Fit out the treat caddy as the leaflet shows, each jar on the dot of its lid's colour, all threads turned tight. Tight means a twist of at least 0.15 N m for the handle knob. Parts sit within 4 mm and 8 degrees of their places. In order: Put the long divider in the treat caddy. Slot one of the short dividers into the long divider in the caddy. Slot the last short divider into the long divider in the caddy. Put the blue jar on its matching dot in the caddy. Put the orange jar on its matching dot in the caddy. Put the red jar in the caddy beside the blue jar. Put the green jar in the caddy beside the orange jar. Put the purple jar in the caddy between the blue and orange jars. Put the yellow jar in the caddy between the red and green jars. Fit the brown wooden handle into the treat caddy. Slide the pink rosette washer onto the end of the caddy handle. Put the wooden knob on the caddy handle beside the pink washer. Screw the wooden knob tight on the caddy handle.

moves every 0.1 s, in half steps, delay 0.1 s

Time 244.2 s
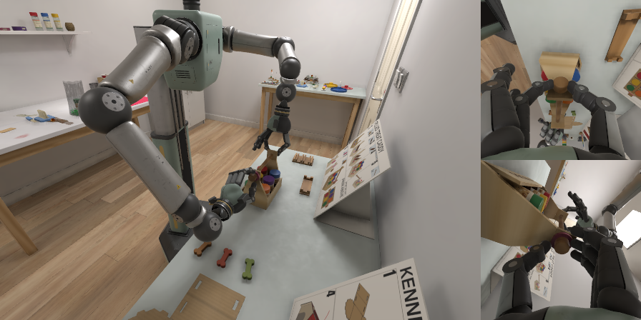C531 R509606399551497586454415525029t500476645i523523646m500522646r477522647e426536366 L535602444487597478586500449018t500518644i523422645m500483646r477423645e550514532

R499500502502500504500t500502499i500501500m500499500r500500499
R499498502505500508500t500509495i500498498m500494497r500498498
R500498504509500515500t500520489i500493496m500486494r500493496
R498498503512500522500t500526485i500488495m500482493r500488495
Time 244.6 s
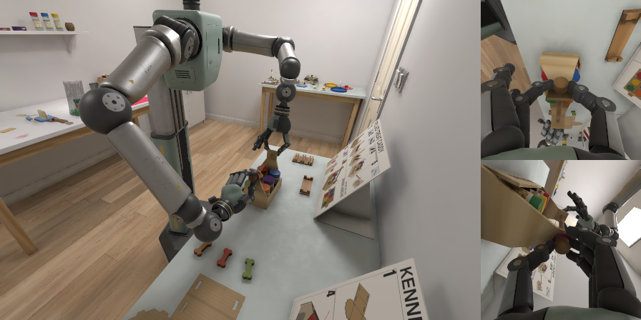C531 R509606399551497586457413523021t500482644i523517646m500521647r477515646e426537367 L535602444487597478586500449018t500518643i523422645m500483646r477423645e550514532

R496496502520500533500t500523487m500481492
R496496502527500544500t500523488i500492498m500476492r500488496
R496496502534500556500m500476491
R496494502537500565500t500518492i500500501m500478493r500492498
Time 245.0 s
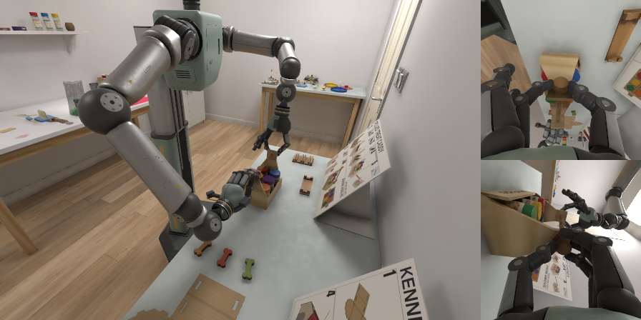C531 R509606400552497586480402508017t500487642i523505641m500522647r477512644e425537367 L535602444487597478586500449018t500518644i523422645m500483645r477423645e550514532

R495494504540500569500t500514494i500504502m500479493r500494498
R496494502540500569500t500517492i500502501m500478492r500492497
R498494503540498569500t500514494i500503501m500480493r500494498
R498494503542498570500t500516493i500500501m500479492r500493497e499502502
